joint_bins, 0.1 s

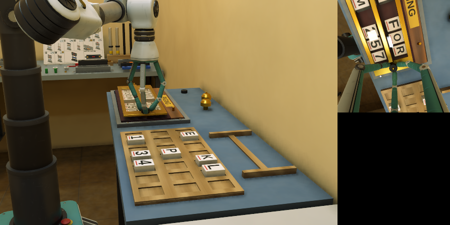R joints 6 47 -44 127 36 -94 112, 343 -224 44, 0 0 -100, 55 -83 0, 24, tips 0 -19 198, 15 7 198, -15 12 199. Torso joints 525. Base. Camera 26 -1263 360, 34 90 -29, 94 -35 0

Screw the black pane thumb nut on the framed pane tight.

134 133 120 128 131 132 96 34 128 128 128 128 128 128 128 128 128 128 128 128 128
